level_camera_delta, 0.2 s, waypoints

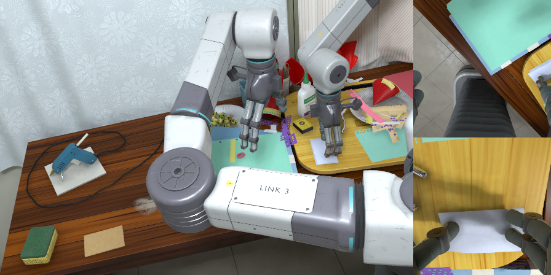R 202 860 994, 0 100 0, 10 0 -100, 50, tips 0 -34 146, 12 33 147, -12 33 147. L 37 661 851, 0 100 0, 58 0 81, 126, tips 0 75 145, 12 -74 147, -12 -74 147. Camera 917, -9 62 78, 99 14 0

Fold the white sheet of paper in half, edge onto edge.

R498508500500500500499t500500500i500499500m500499500 L500500500500500500500
